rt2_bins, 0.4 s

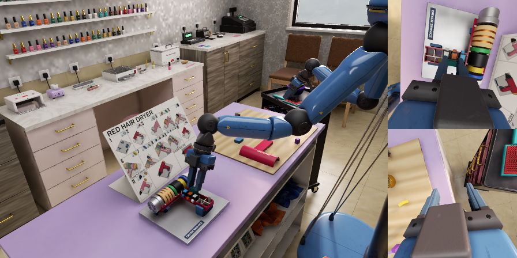R 533 -255 119, 50 -5 -87, -9 -100 0, 68. L 478 707 95, 0 40 -92, 100 0 0, 25. Base. Camera -39 1313 730, 57 -68 -46, -78 -63 -4

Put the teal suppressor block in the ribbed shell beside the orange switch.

0 128 128 128 128 128 128 71 128 126 124 128 128 128 255 128 128 128
